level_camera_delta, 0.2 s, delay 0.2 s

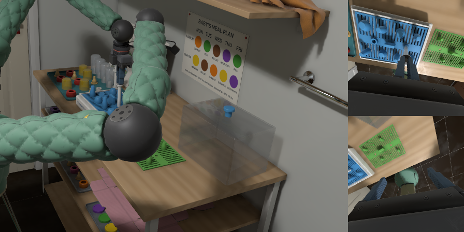R -44 484 1224, 0 100 0, 31 0 -95, 110. L -161 611 1597, 0 100 1, 51 1 -86, 8. Camera 798, 4 42 90, 99 -10 0

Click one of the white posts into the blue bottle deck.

R501501500500500500500 L501502501500500500492
